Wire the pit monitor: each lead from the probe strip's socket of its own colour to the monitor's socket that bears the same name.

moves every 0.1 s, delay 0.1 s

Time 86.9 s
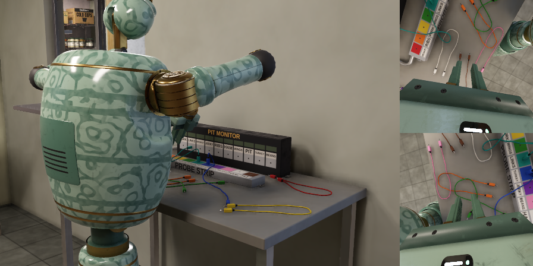C510 R480579658465587536571500570022e548507590 L433557701526596486449501414023e352522686

hold
hold
B499501500
B498505500
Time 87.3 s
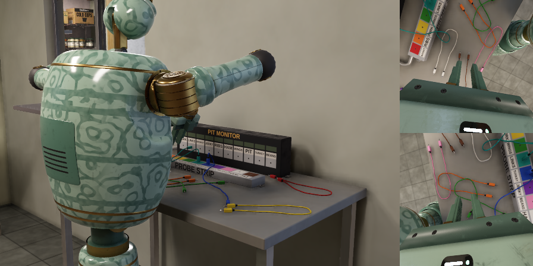C510 R480579658465587536571500570022e548507590 L433557701525596485448501414023e352522686

B495510500
B492515500
B490520500
B488524501
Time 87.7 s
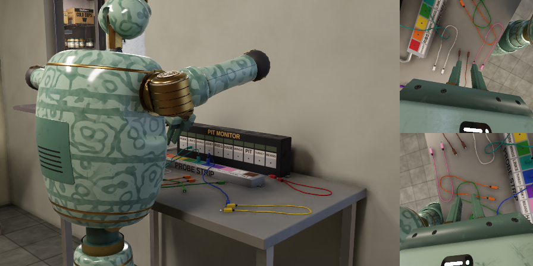C510 R475579659465587536571500570022e544507592 L428557702525596485449500414023e348522687

B486528501
B484532500
B482535500
B480538501
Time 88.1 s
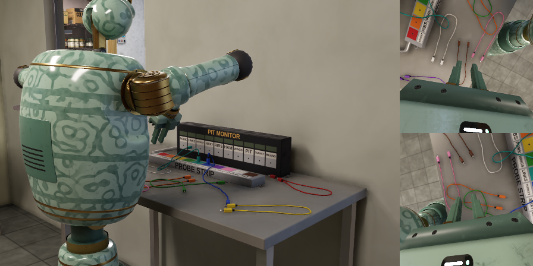C510 R461579663465587536571500570022e532507596 L414557707525596485449500414023e335522691

B480540501
B479541500
B479541500
B479540501
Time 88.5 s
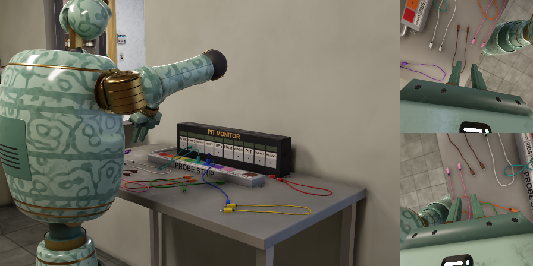C510 R442579669465587536571500570022e513507601 L395557712526596485449500414023e317522696

B480539501
B480538500
B481537500
B483534501
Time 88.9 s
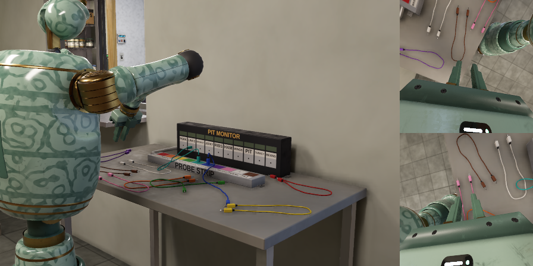C510 R422579675465587536571500571022e491507608 L375557718526596485449500414023e294522702

B485530501
B487526500
B489522500
B491517500
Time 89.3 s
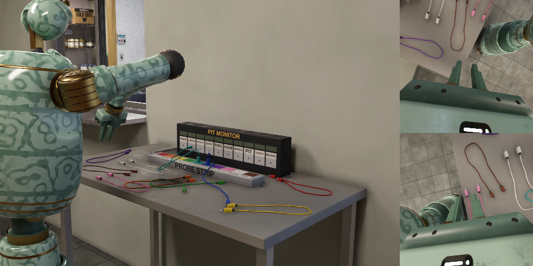C510 R411579678465587535571500571022e481507611 L363557721526596485449501414023e284522705

B494512500
B496507500
hold
hold
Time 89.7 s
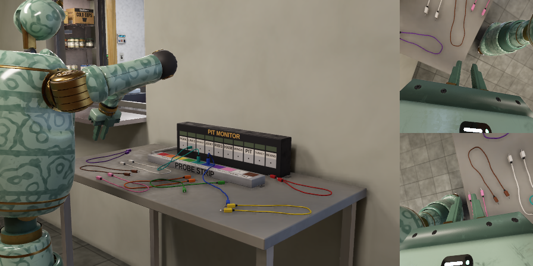C510 R405579680465587535571500571022e475507613 L358557723526596485449500414023e278522707

L500499499500501500500
hold
hold
L500500499
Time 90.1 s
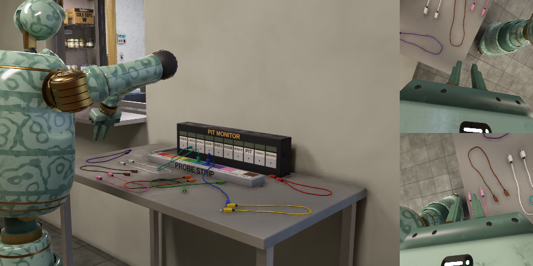C510 R406579680465587535571500571022e475507613 L358557723526596485448500414023e278522707

hold
hold
hold
R500506499
R500513499
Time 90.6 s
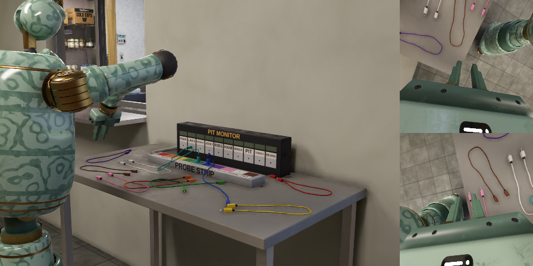C510 R406579680465587535571500571022e475507613 L358557723526596485448500414023e278522707

R501524499
R502532499
R502537499
R501535498
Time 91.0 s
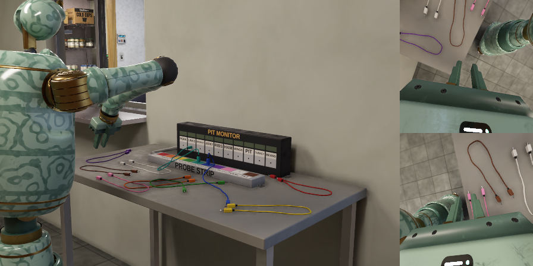C510 R406589680465587535571500571022e475514614 L358557723526596485448500414023e278522707

R501527498500501500500
R501518499
R500509499
hold
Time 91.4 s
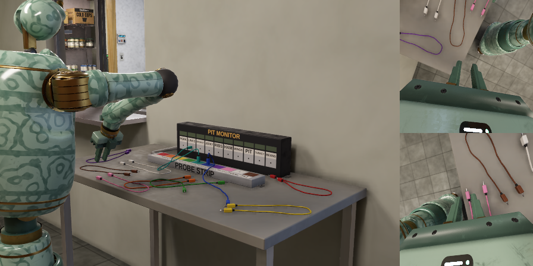C510 R407601679465587536571500570022e475523616 L358557723526596485448500414023e278522707

R500499500
hold
hold
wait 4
R499507501
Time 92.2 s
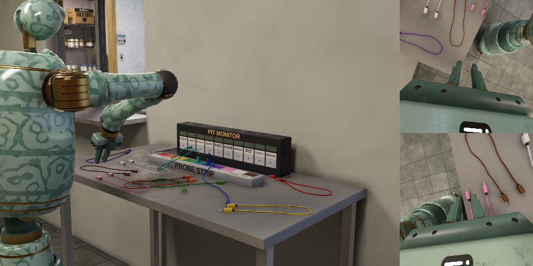C510 R407602679465587536571500570022e475523616 L358557723526596485448500414023e278522707

R497515502501499500500
R496523504501498500500
R495529504
R496527503500499500500
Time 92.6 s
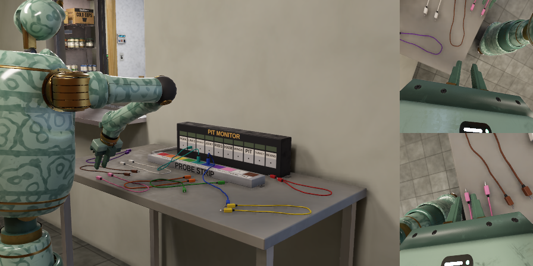C510 R406609681465586536570499571022e473528617 L358557722526596485448500414023e278522707

R498520502500499500500
R499515501
R499512500
R500508499
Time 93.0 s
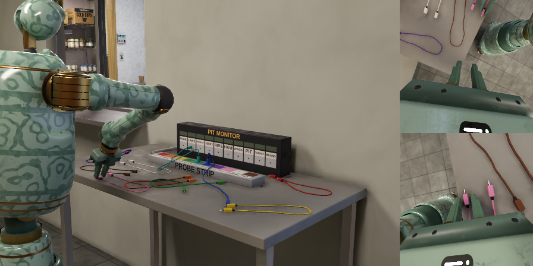C510 R405618682464587535569500572022e471535618 L358557722526596485448500414023e278522707

R500504500
R501503500
hold
hold
R501503500500500500477
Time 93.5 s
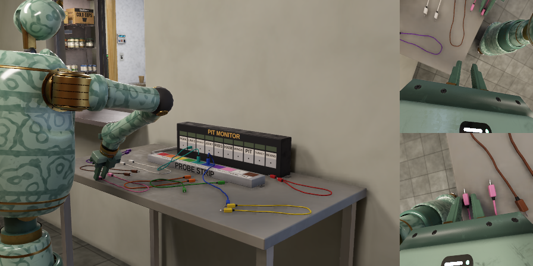C510 R404619681464586535569500572023e471537618 L358557722526596485448500414023e278522707

hold
R500503500
R500503500500500499500
hold
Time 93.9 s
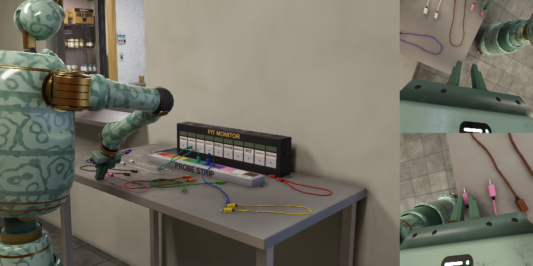C510 R405619681463586535569500572011e471537618 L358557722526596485448500414023e278522707

hold
R500496500e499494502
R501487500e501486502
R504473498500502499500
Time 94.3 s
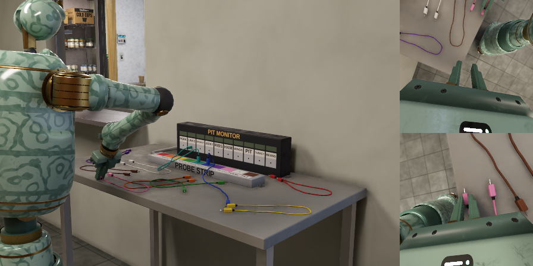C510 R405618681464586535569499572011e471534619 L358557723526596485448500414023e278522707

R509462494500503499500
R516455490500505498500
R523453488500507497500
R527453486500509496500
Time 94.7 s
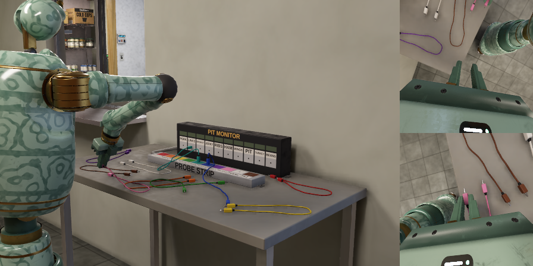C510 R409604679467587537572498569011e475524615 L358557723526596485448500414023e278522707

R527454485500509496500
R527454485500509496500
R527453485500509496500
R527452486500509497500
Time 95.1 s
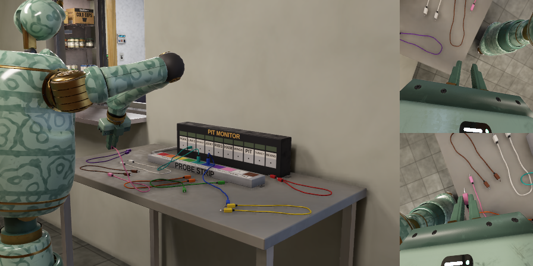C510 R420584673477588542581493559011e481507604 L358557723526595485448500414023e278522707

R525451488501509497500
R523450490501508497500
R521449491501508497500e495466469
R518447493501508497500
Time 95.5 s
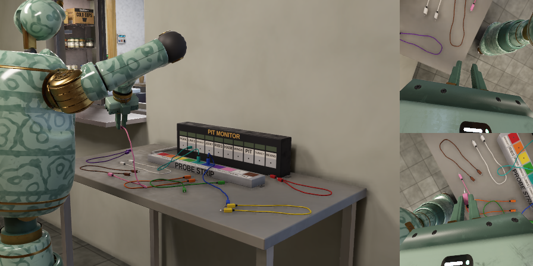C510 R431564668487588545587488548011e482492590 L358557722526596485448500414023e278522707

R516446495501507497500
R514446497502507497500
R512445499502507498500
R509444501502506498500
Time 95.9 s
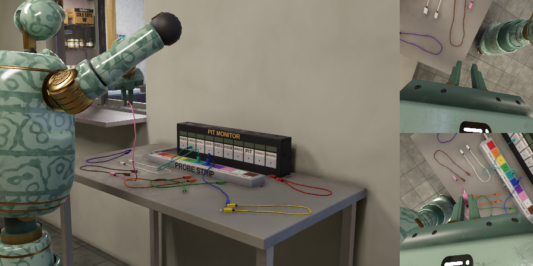C510 R439538665497587549592483536011e478478577 L358557722526596485448500414023e278522707

R507444502501505498500
R505445504501505498500
R503445506502505498500
R502445506502505498500e486486502
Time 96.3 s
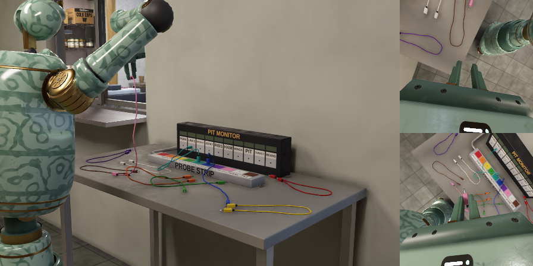C510 R441514666503586550594480529011e471470574 L358557722526596485448500414023e278522707

R502445506502505498500e490492508
R503445506502505499500e491494512
R502445506502505498500e490494516
R502445506503505498500e486492518
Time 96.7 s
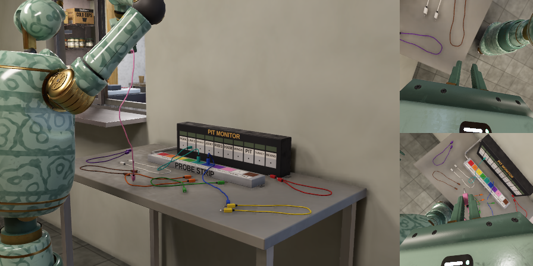C510 R442493668507585552595478523011e468467577 L358557722525596485448500414023e278522707

R502445506503505498500e483492520
R502449506502504498500e481493522
R502456506502504499500e481494522
R501467504502503499500e485496517
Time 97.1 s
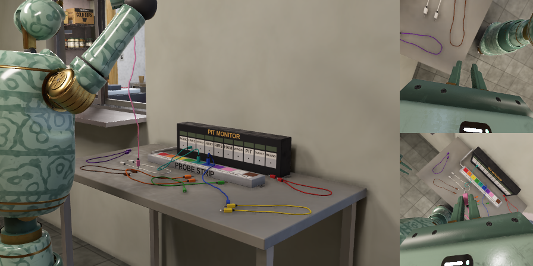C510 R443470671512583554596476516011e461464585 L358557722525596485448500414023e278522707

R501479502
R501490501501501499500
hold
hold
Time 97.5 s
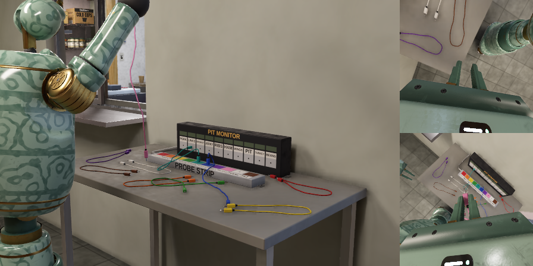C510 R443460672515582555596474513011e455462590 L358557722526596485448500414023e278522707

hold
hold
hold
hold
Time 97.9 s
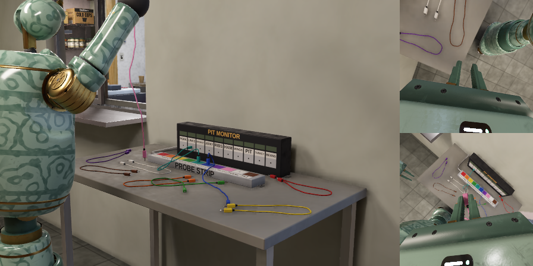C510 R443460672515582555596474513011e456462590 L358557722526596485448500414023e278522707

hold
hold
hold
hold
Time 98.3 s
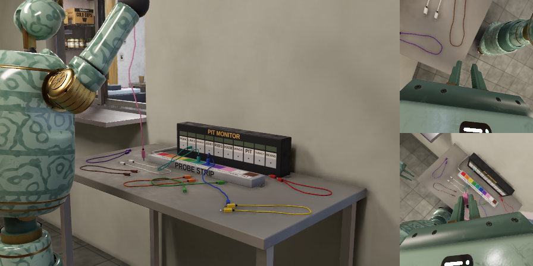C510 R443460672515582555596474513011e456462590 L358557723526596485448500414023e278522707

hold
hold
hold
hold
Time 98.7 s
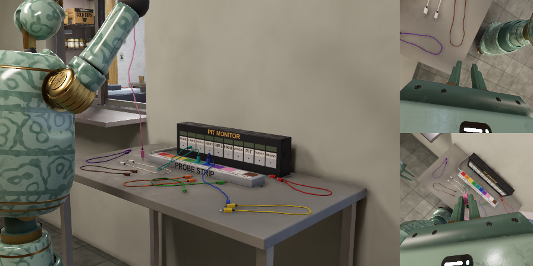C510 R443460672515582555596474513011e456462590 L358557723526596485448500414023e278522707

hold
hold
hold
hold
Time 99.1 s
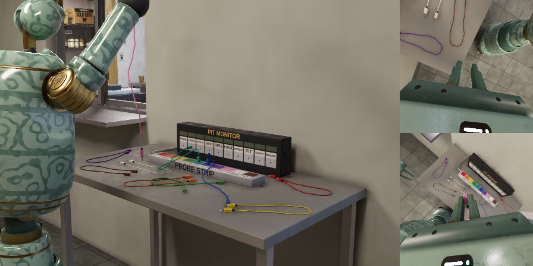C510 R443460672515582555596474513011e456462590 L358557722526596485448500414023e278522707

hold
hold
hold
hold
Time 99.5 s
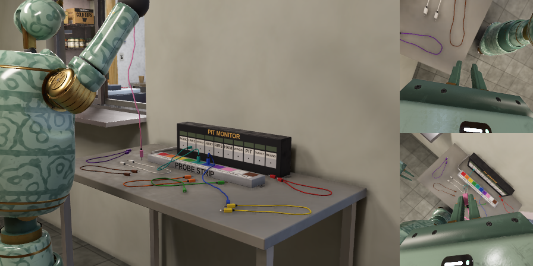C510 R443460672515582555596474513011e456462590 L358557722526596485448500414023e278522707

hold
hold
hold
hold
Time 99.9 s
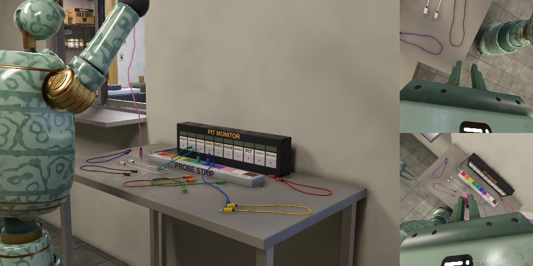C510 R443460672515582555596474513011e456462590 L358557722526596485448500414023e278522707

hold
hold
B501500500
B504501500
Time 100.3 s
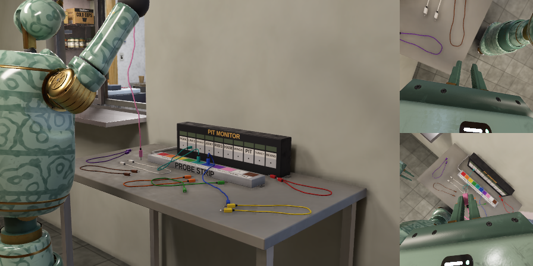C510 R443460672515582555596474513011e456462590 L358557722526596485448500414023e278522707

B509503500
R501500501 B514504499
R501500502 B518505499
B521506499
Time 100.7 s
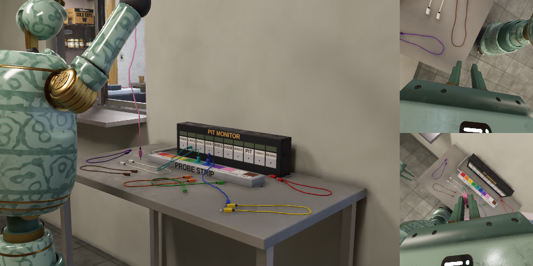C510 R445460675515582555596474512011e457462593 L360557725526596485448501414023e279522710

B524507499
B526508499
B528508499
B529508498
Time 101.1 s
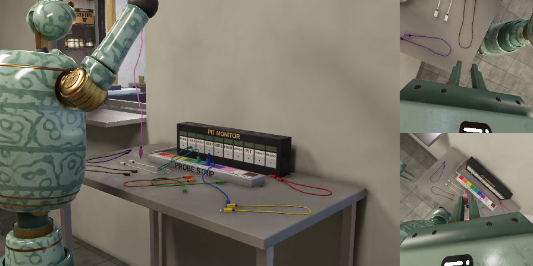C510 R451460685515582555596474512011e463462605 L366557736525596485448501415023e286522723

B528508498
B527508499
B525507499
B522506499
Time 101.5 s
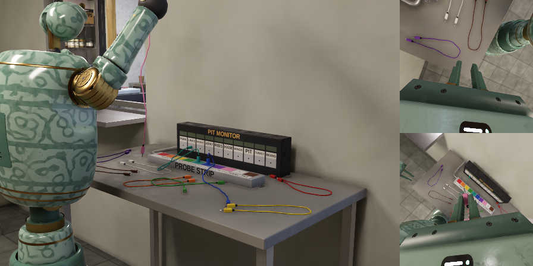C510 R457460695515582555596474512011e468462613 L372557746525596485448500415023e291522731

B519506499
B515505499
B511503499
B506501500
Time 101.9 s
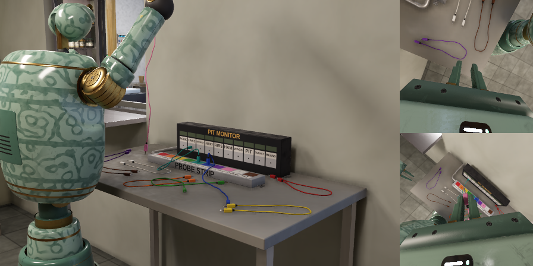C510 R461460702515582555596474512011e472462620 L376557754525596485447500415023e295522739

hold
hold
hold
hold
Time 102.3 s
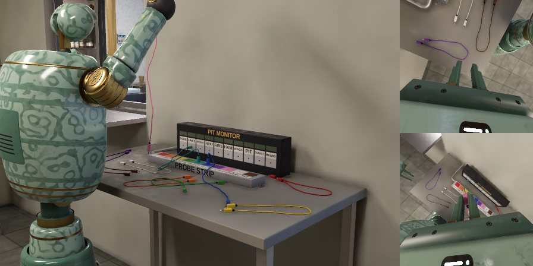C510 R461460703515582555596474511011e473462622 L377557755525596485447500415023e296522741

hold
hold
hold
hold
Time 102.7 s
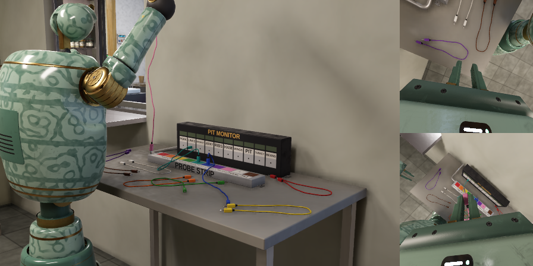C510 R462460704515582555596474511011e473462622 L377557755525596485447500415023e296522741

hold
hold
hold
hold
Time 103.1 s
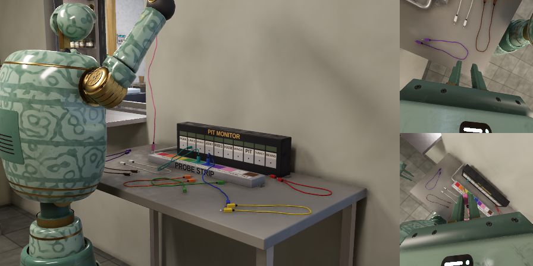C510 R461460704515582555596474511011e473462622 L377557755525596485447500415023e296522741

R503500493500501499500
R508502485501502498500
R514503474502503497500
R519504465503504496500
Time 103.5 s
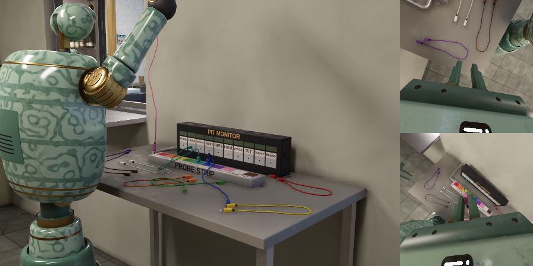C510 R463461701518582555596473510011e475462619 L377557755525595485447500415023e296522741

R523505457503506495500
R525506453503507495500
R526506451503506495500
R526506451503506494500
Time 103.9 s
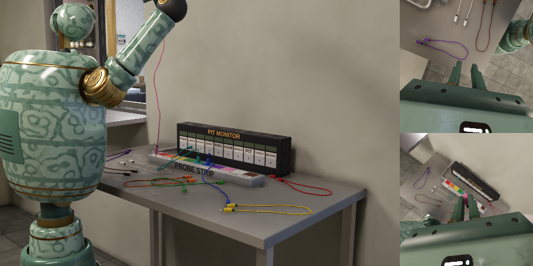C510 R474463681529576558594465499011e486467596 L377557755525595485447500415023e296522741

R526506451503506494500
R526505451504506494500
R526505451504506495500
R526505452504507495500e511527465
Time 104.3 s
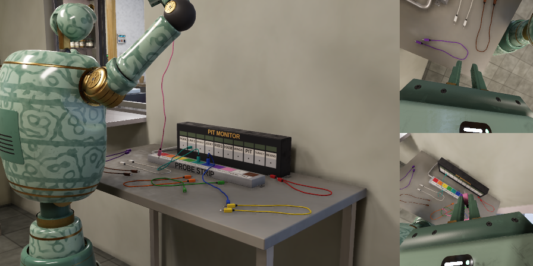C510 R485466660541569560589457489011e491475576 L377557755525595485447500415023e296522741

R526505452504507494500e510530467
R526505452505506494500
R527507452505506495500
R527511455505505495500
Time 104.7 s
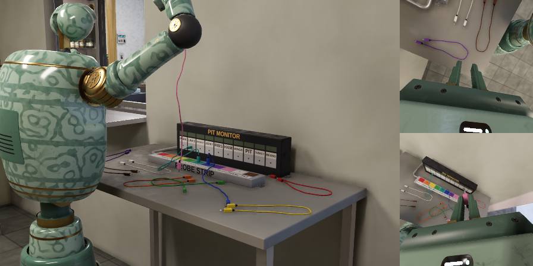C510 R495468642551561561585451478011e494486565 L377557755525595485447500415023e296522741

R525525469503505497500e505541476
R523539486502504500500
R520547501501503502500
R516549510501502503500
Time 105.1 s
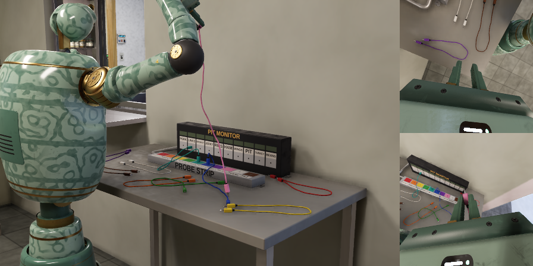C510 R506479629557555560581450469011e495503553 L377557755525596485447500415023e296522741

R516548515500502504500
R519546519500502505500
R524541524500503506500
R529535528500503506500
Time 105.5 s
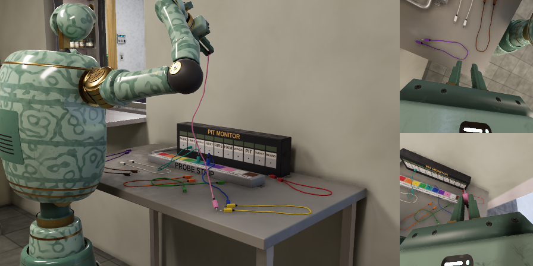C510 R515502636556559558583455466011e495515549 L377557755525596485447501415023e296522741

R533529531501504506500
R535526532501504507500
R535525532501504507500
R534526532500505507500
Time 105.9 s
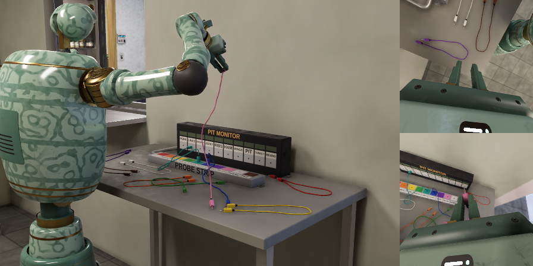C510 R527513647553563556584463462011e498515554 L377557755525596485447501415023e296522741

R533529531500506507500e513496526
R532532529500506507500e512498526
R530535527500506508500e511500526
R528539525501506509500e510503526
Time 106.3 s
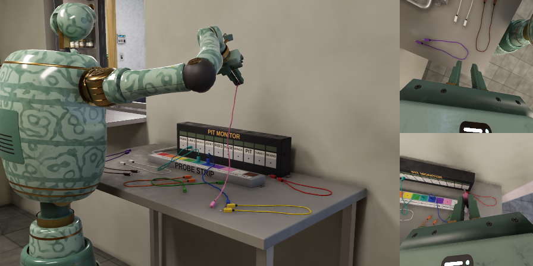C510 R542526660550569552585472455011e504513565 L377557755525596485447501415023e296521740

R526542522500507509500
R523545519500508509500
R519547517500508509500
R517549514500508509500
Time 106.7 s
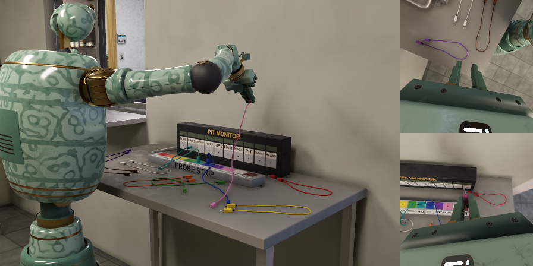C510 R553544670545576547583483447011e508516576 L377557755525596485447500415023e296522741

R516550513499509509500
R515550512499509509500
R514551512499508508500e503513526
R513551512499507507500
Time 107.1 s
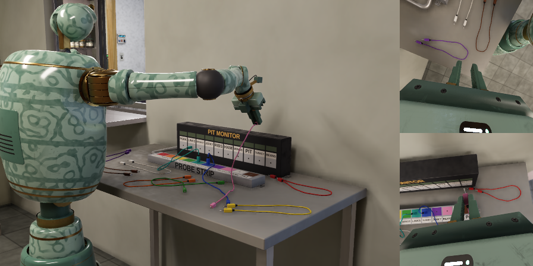C510 R560566675540582541578494437011e510522586 L377557755525596485447501415023e296522741

R511551511500505505500
R510550510500504503500
R508544508500503502500
R506535508
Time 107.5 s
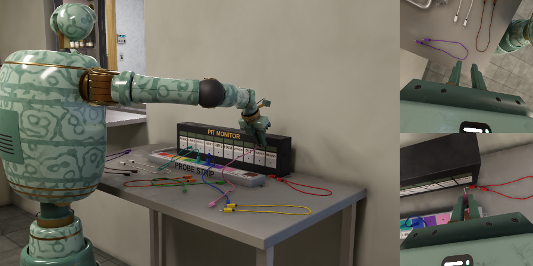C510 R565589680536586537573499432011e511530597 L377557755525596485447500415023e296522741

R505528507
R505524506500501500500
R505520505
R503515504
